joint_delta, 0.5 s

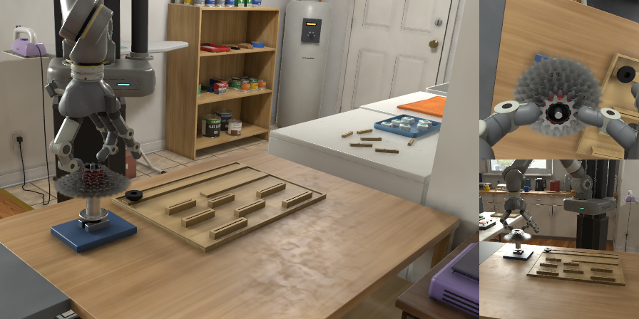R joints 15 36 20 98 -31 59 -140, 617 -4 156, -4 0 -100, -71 70 2, 46, tips 0 -36 158, 30 102 173, 0 33 160, -30 108 170. Torso joints 786. Base. Camera 1655 -3 529, -91 27 -32, 26 96 7

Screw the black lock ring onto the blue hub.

R500498501499500504498505t500497502i500521485m500503502r500516487 B500500500
